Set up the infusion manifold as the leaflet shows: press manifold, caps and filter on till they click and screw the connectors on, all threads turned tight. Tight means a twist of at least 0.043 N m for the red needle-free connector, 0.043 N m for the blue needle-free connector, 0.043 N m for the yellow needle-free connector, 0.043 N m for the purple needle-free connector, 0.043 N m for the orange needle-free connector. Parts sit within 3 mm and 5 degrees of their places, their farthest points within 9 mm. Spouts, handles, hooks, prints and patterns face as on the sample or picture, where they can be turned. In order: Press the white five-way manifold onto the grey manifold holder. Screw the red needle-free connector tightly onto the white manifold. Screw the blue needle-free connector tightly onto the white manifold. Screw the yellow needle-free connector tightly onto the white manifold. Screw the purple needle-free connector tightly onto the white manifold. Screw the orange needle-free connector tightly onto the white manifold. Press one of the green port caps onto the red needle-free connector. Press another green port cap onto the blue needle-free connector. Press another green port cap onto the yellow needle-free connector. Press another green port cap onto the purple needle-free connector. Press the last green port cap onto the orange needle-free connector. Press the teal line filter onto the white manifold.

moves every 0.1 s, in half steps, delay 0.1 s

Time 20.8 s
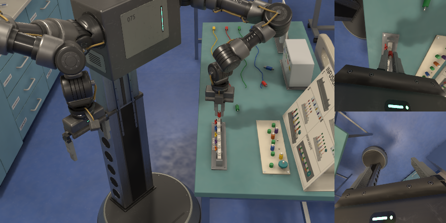C538 R434701470500600500429500429110e379603474 L539766581500600500598500482013e592671597

hold
L500500500
hold
L500502500
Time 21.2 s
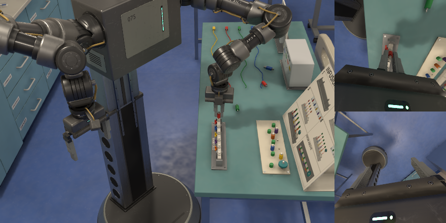C538 R434701470500600500429500429110e379604474 L539766581500600500598500482013e592671598

L500506500
L501508499
L500510500
L500510500
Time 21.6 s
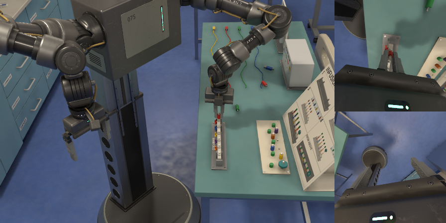C538 R434701470500600500429500429110e379604474 L539767581500600500598500482013e592672598

L500510500
L500506500500524500500
L500504500500566500500
L500504500500602500500
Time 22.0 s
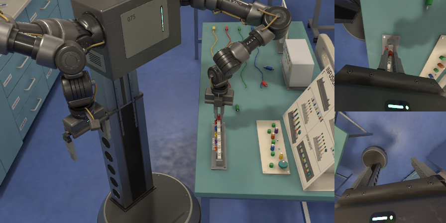C538 R434701470500600500429500429110e379603474 L539768581500600500596500473013e592673598

L500504500500618500500e499498496
L500504500500620500500
L500502500500620500500
L500502500500622500500
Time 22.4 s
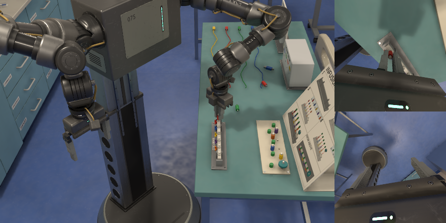C538 R434701470500600500429500429110e379604474 L540768581500600500551500414013e592672598

L500502500500622500500e499496496
L499502501500620500500
L499502501500620500500
L499502501500620500500e501498499
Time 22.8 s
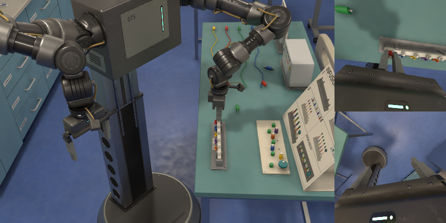C538 R434701470500600500429500429110e379603474 L540768581500600500463500407013e592672597

L499502501500620500500
L499502501500622500500
L499502501500622500500e500492494
L499502501500620500500
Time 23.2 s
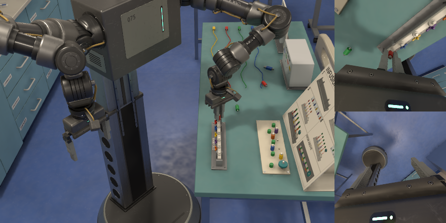C538 R434701470500600500429500429110e379604474 L539768581500600500411500454013e592671597

L500502503500620500500
L500502503500620500500
L500502503500618500500
L500502503501618499500e499496493
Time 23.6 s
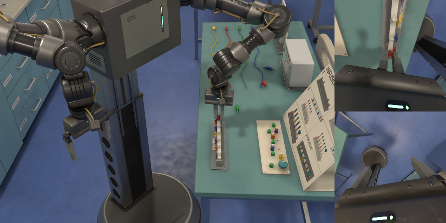C538 R434701470500600500429500429110e379604474 L539768581500600499405500531013e592670596

L500502503501620499500
L501502501501620499500
L501502501501620499500e499494493
L501502501500620500500
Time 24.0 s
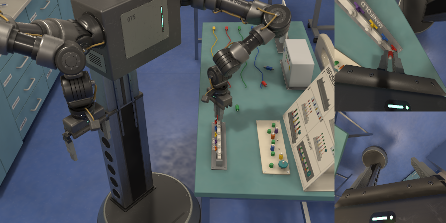C538 R434701470500600500429500429110e379604474 L539769581500600500465500594013e591670595

L501502501500622500500
L501502501501596499500
L501500501501552499500
hold
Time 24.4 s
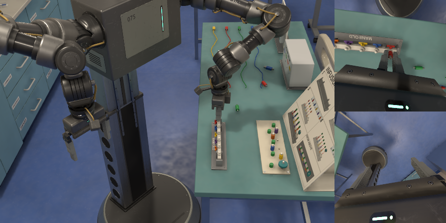C538 R434701470500600500429500429110e379604474 L539769581500600500527500596013e591669595

hold
L501500501500500500500
hold
hold
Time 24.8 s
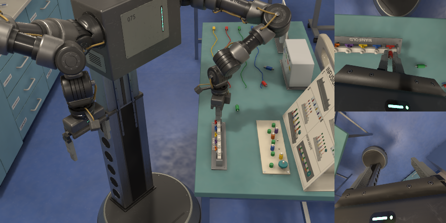C538 R434701470500600500429500429110e379604474 L539769581500600500528501596013e591669595

L501500501501500499510
L501500501501500499509
hold
hold
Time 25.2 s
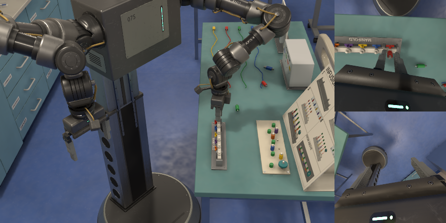C538 R434701470500600500429500429110e379603474 L539769581500600500528500596023e591669595

L500500500500494500500
L499500499500458500500
L500500500499416501500e501500504
L500500500499390501500
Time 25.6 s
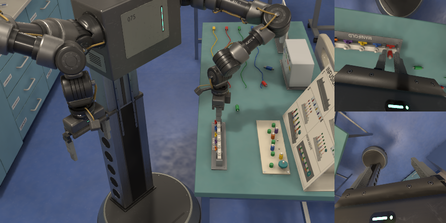C538 R434701470500600500429500429110e379604474 L539769581500600500503500600022e591669595

L500500500500384500500
L500500500500384500500
L500500500500384500500e500502500
L500500500500382500500
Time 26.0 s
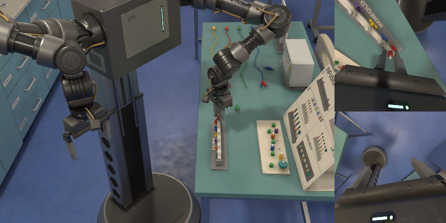C538 R434701470500600500429500429110e379604474 L540769581500600500432500573022e591670596

L500500500500384500500
L500500500500382500500
L500500500500384500500
L500500500500384500500e496502498
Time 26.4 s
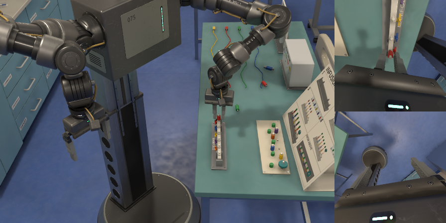C538 R434701470500600500429500429110e379604474 L539769581500600500400500504022e592671597

L500500500500384500500
L500500500500384500500
L500500500500382500500
L500500500500382500500e499500499
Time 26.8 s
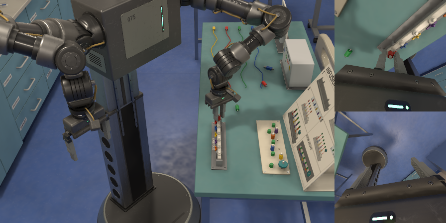C538 R434701470500600500429500429110e379604474 L539769581500600500426500432022e592672597

L499500501500384500500
L499500501500384500500
L500500500500384500500
L500500500500384500500
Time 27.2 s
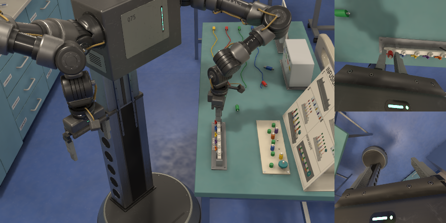C538 R434701470500600500429500429110e379604474 L539769581500600500494500400022e592672598

L501500501500382500500e497502500
L500500500500384500500
L500500500500384500500
L500500500500384500500
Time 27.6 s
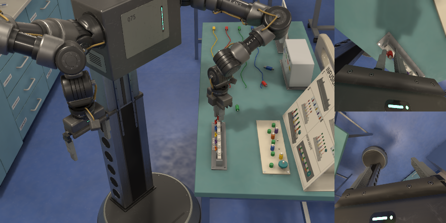C538 R434701470500600500429500429110e379604474 L539769581500600500566500425022e592673598

L500498500500390500500e500500500
L500500500500428500500
L500500500500468500500
hold
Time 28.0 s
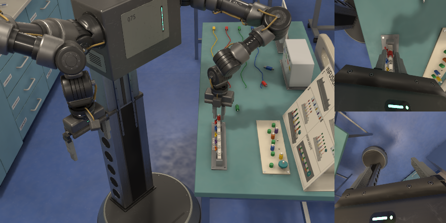C538 R434701470500600500429500429110e379604474 L539769581500600500595500468022e592674598

L500500500500500500478
hold
hold
hold
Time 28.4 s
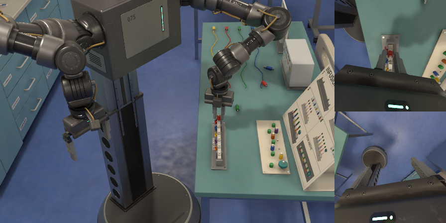C538 R434701470500600500429500429110e379604474 L539769581500600500595500468014e592674598

hold
hold
L500498500500508500500
L500500500500546500500
L500500500500588500500
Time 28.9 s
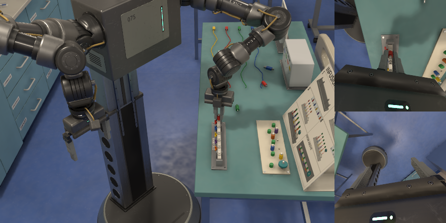C538 R434701470500600500429500429110e379604474 L539769581500600500593500464013e592674598

L500500500500616500500
L500500500500622500500e500492494
L500500500500624500500
L500500500500622500500
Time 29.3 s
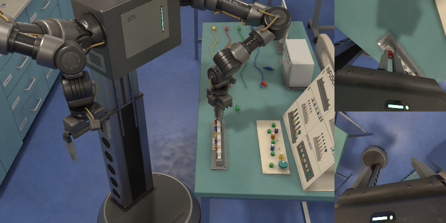C538 R434701470500600500429500429110e379604474 L539769581500600500544500410013e592673598

L500500500500622500500
L500500500500622500500e497494494
L500500500500624500500
L500500500500624500500
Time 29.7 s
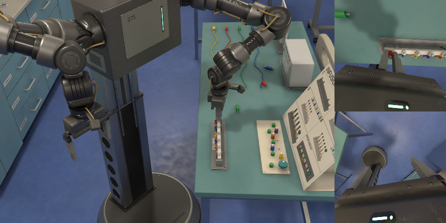C538 R434701470500600500429500429110e379604474 L539769581500600500464500407013e592672597

L500500500500624500500
L500500500500624500500e499492493
L500500500500624500500
L500500500500624500500
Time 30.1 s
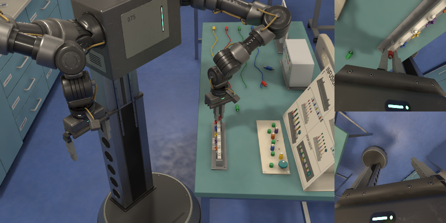C538 R434701470500600500429500429110e379604474 L539769581500600500407500463013e592672597

L500500500500624500500
L500500500500622500500e500492494
L500500500500624500500
L500500500500622500500
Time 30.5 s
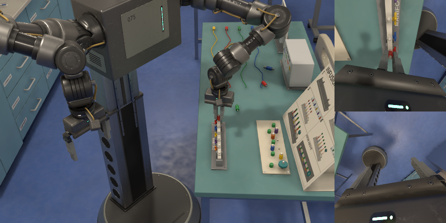C538 R434701470500600500429500429110e379604474 L539769581500600500415500553013e591670595

L500500500500622500500
L500500500500622500500
L500500500500616500500e500492494
L500500500500604500500
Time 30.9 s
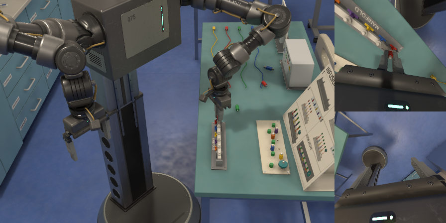C538 R434701470500600500429500429110e379604474 L539769581500600500471500596013e591670595

L500500500500586500500
L500498500500564500500
L500498500500536500500
L500500500500516500500
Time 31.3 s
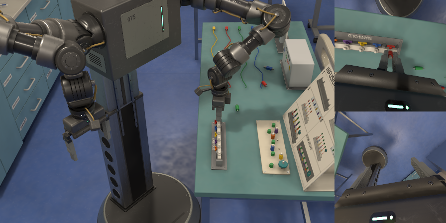C538 R434701470500600500429500429110e379604474 L539769581500600500523500597013e591669594

hold
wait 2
L500498500500500500512
hold
hold
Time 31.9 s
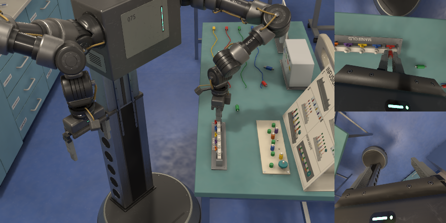C538 R434701470500600500429500429110e379604474 L539769581500600500526500597013e591669594

hold
L499500501
hold
L500490500
L500470500
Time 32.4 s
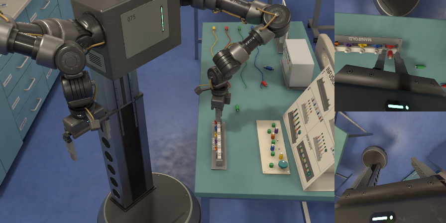C538 R434701470500600500429500429110e379604474 L539769581500600500526500597025e591669594

L510456493500492500500
L527454480500476500500
L549464465500448500500e519448523
L566478451500418500500e520458530
